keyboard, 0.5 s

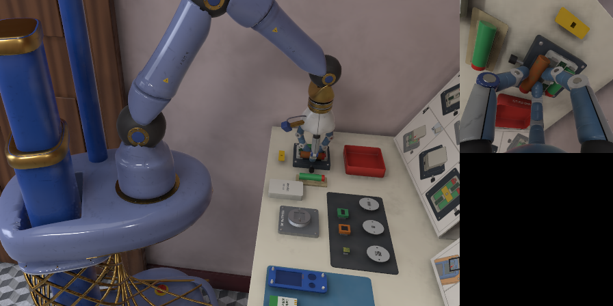R 233 639 996, 3 99 16, 14 -16 98, 19, tips 0 -20 147, 13 9 147, -13 9 147. Base. Camera 681, 1 54 84, 100 -2 0

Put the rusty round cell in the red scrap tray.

> d63 r23 w2 k3 j1 x16
